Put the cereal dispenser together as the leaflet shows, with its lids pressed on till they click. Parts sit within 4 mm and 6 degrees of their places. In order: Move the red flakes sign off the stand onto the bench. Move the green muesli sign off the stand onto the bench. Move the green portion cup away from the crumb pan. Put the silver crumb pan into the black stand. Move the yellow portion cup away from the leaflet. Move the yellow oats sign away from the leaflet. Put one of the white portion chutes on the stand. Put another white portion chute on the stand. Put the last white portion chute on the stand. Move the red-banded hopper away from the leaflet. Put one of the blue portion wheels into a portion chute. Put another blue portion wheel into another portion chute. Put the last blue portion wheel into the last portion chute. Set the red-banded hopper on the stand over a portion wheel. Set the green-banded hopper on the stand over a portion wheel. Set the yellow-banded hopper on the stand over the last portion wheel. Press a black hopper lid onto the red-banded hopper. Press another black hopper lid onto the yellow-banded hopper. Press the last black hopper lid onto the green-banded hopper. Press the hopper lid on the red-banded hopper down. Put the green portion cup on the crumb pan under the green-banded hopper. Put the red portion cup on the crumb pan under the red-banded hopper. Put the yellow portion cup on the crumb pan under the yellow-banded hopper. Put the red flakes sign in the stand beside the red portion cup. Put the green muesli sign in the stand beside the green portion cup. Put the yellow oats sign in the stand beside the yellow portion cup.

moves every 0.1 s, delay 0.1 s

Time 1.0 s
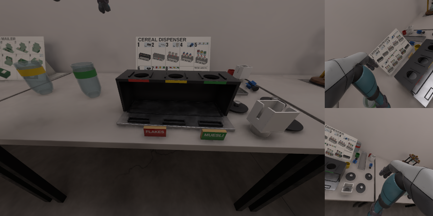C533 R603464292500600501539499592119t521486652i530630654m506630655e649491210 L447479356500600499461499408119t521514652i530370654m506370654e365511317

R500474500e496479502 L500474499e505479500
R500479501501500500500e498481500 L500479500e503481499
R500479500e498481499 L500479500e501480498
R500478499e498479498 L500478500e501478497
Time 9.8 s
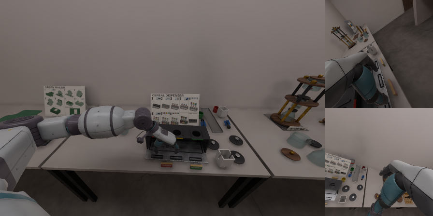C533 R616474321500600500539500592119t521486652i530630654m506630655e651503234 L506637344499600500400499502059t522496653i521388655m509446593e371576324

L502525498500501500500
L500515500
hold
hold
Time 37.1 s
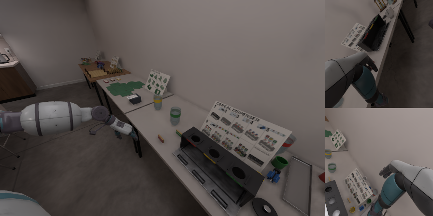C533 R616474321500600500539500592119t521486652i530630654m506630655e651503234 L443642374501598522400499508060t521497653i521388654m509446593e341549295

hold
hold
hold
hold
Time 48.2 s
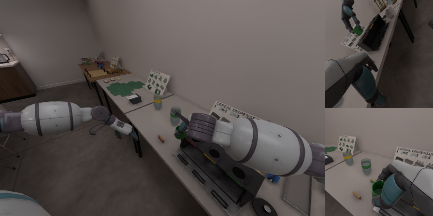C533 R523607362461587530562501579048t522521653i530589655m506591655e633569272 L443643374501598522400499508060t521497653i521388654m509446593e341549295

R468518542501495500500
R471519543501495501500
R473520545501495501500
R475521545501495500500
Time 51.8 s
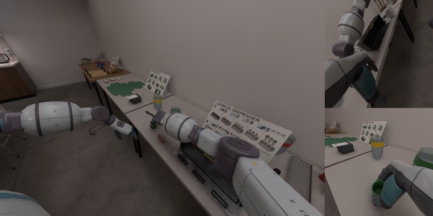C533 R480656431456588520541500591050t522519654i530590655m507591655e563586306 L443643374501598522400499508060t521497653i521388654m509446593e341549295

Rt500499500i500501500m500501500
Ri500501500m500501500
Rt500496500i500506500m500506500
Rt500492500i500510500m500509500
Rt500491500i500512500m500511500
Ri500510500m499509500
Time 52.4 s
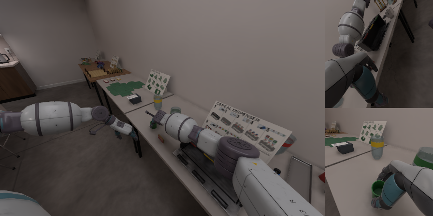C533 R480657431456588519541500591064t522514654i530598655m506599655e563586306 L443642374501598522400499508060t521497653i521388654m509446593e341549295

Rt500498500
hold
hold
hold
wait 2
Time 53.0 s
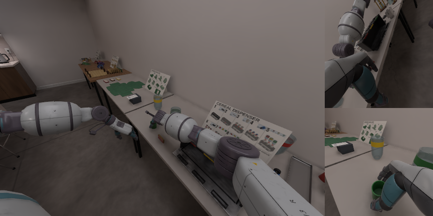C533 R480657431456588519541500591075t522510654i530606655m506606655e563586306 L443642374501598522400499508060t521497653i521388654m509446593e341549295

R500488500t500497500i499504500m500503500
R501474499t500493500i499507500m500507500
R504461494500502500500t500490500i500510500m500510500
R507458484499504500500t500489500i500510500m500511500
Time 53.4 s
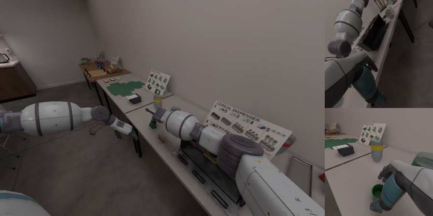C533 R481649431456588520541500591085t522506654i530611655m505611655e565584307 L443642374501598522400499508060t521497653i521388654m509446593e341549295

R512458474499509499500t500490500i500510500m500510500
R516461465499514499500
R518466460499517499500
R519470458498518499500
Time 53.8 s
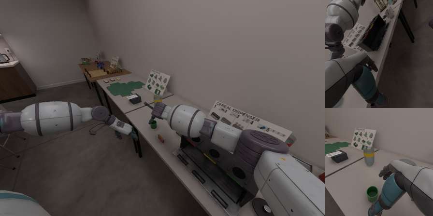C533 R488630417462588528558499581108t522494654i530623655m505622655e582576305 L443643374501598522400499508060t521497653i521388654m509446593e341549295

R518473459498519499500
R517474462498519498500
R516477464497519498500e507484502
R515478465497519499500e505474505
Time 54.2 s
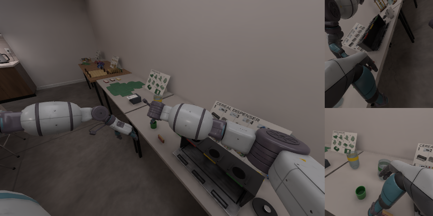C533 R496619401471589536578500562108t522494654i530623655m505622655e588572304 L443642374501598522400499508060t521497653i521388654m509446593e341549295

R515479466498520499500e503465507
R515479467497520498500e500460508
R515481468497520498500e497458508
R514481469497519498500e495457507
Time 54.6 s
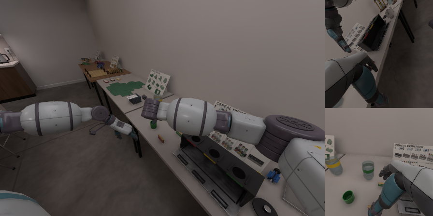C533 R502611388481589541591500541108t522494654i530623655m505622655e590561306 L443642374501598522400499508060t521497653i521388654m509446593e341549295

R513481470497519499500e493457506
R513481471497520499500e492458505
R513482472497520499500e489459505
R513482473496520499500e490460503
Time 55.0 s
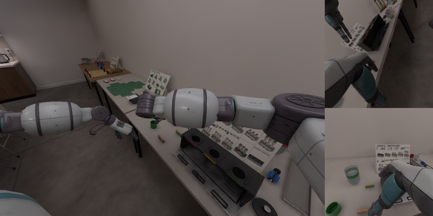C533 R508604376493590544599501514108t522494654i530623655m505622655e589544308 L443643374501598522400499508060t521497653i521388654m509446593e341549295

R513483473496520499500e491461501
R514483474497520499500e492460499
R515485474497520500500e493461497
R516485475497520500500e494460495
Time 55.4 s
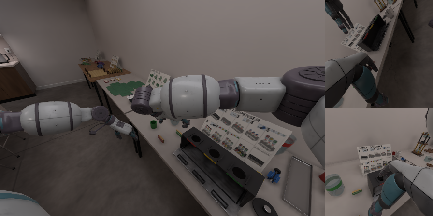C533 R515597364505591542599501486108t522494654i530623655m505622655e586527308 L443642374501598522400499508060t521497653i521388654m509446593e341549295

R517486476497520500500e495459493
R518488477497520500500e495461492
R518488478497520500500e496460490
R519489479497520500500e496460488 Le500500500
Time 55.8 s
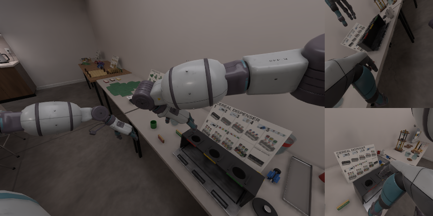C533 R522591354516592537591501459108t522494654i530623655m505622655e584511305 L443642374501598522400499508060t521497653i521388654m509446593e341549295

R520490479498520501500e495459486
R521492480498520501500e495461485
R522492481498520501500e500470486
R523493482497520501500e509483488
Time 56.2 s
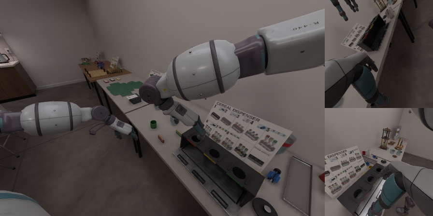C533 R533587344525592529573501432108t522494654i530623655m505622655e583491298 L443642374501598522400499508060t521497653i521388654m509446593e341549295

R524494483498520502500
R526496483498520501500
R526497483498520501500
R525498484498520501500
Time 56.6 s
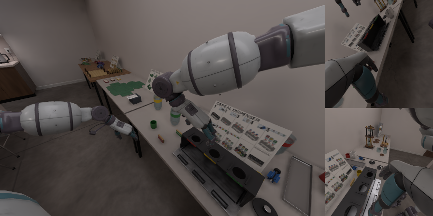C533 R542585337530593520555500416108t522494654i530623655m505622655e589489294 L443642374501598522400499508060t521497653i521388654m509446593e341549295

R525498486499520501500
R526499487499520501500e526500485
R527500487499519502500e526500484
R528500487499519502500e526500483
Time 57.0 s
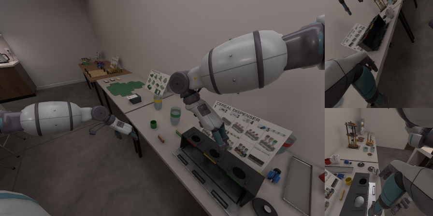C533 R553584330533594510528501404108t522494654i530623655m505622655e600490288 L443642374501598522400499508060t521497653i521388654m509446593e341549295

R528500487499519501500e526502483
R527500487499520501500e527504482
R527501487499520501500e528504480
R528501488500519501500e528503478
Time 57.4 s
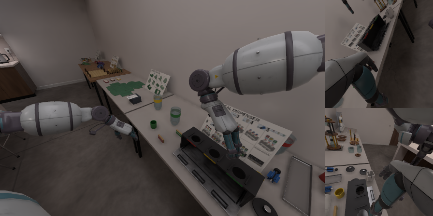C533 R566585324532595499496500400108t522494654i530623655m505622655e614491279 L443642374501598522400499508060t521497653i521388654m509446593e341549295

R529502488500519501500e527503477
R529502488500519501500e531511476
R529503489500519502500e532516476
R530504491500519502500
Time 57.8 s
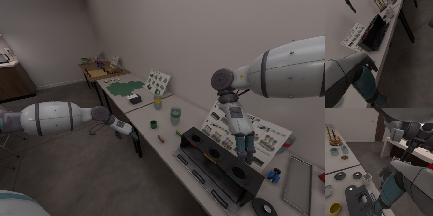C533 R576585319529595492472500404108t522494654i530623655m505622655e623493272 L443643374501598522400499508060t521497653i521388654m509446593e341549295

R530505492500519501500
R530507492500519501500
R530508492500519501500
R531508493501519501500
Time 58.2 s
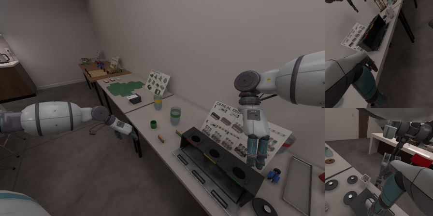C533 R591588315523596484443500418108t522494654i530623655m505622655e637499258 L443643374501598522400499508060t521497653i521388654m509446593e341549295

R531509494501519501500e519506473
R531510495501519501500e518508474
R530510497501519500500e522522474
R531512498501519500500e523526472
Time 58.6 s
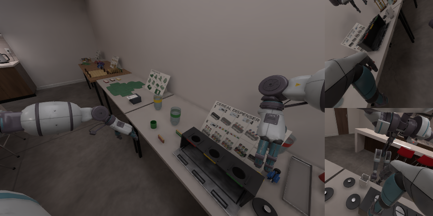C533 R602592313518596480425500434108t522494654i530623655m505622655e643502250 L443643374501598522400499508060t521497653i521388654m509446593e341549295

R532514498501519501500e520525474
R532513499501519501500e519527474
R531516500501519500500
R531516501502519500500
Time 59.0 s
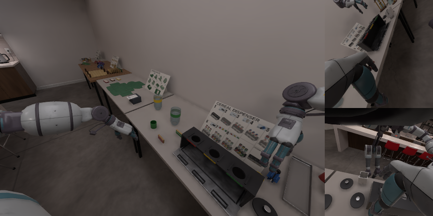C533 R616598313509597476408499461108t522494654i530623655m505622655e654516237 L443643374501598522400499508060t521497653i521388654m509446593e341549295

R531516502502519500500
R531518502502519500500e510518480
R532519503502519500500e510523481
R533520503501519500500e509523481
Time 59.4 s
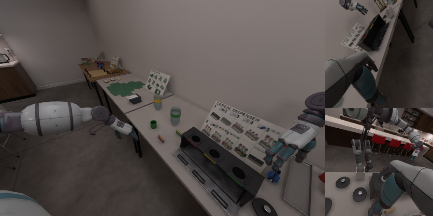C533 R629606314502597477401500489108t522494654i530623655m505622655e658523228 L443643374501598522400499508060t521497653i521388654m509446593e341549295

R533519504502519500500e506514484
R533520504502519499500e505511486
R534517505502519499500
R534523502501519499500
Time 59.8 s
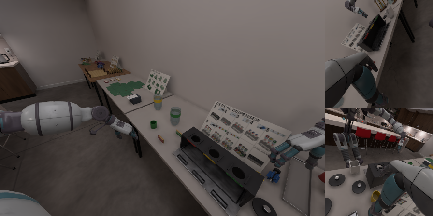C533 R643614315496597478401500517108t522494654i530623655m505622655e660529223 L443643374501598522400499508060t521497653i521388654m509446593e341549295

R536521504502519499500
R538522504502519499500
R539525504502519499500
R540525504502519499500
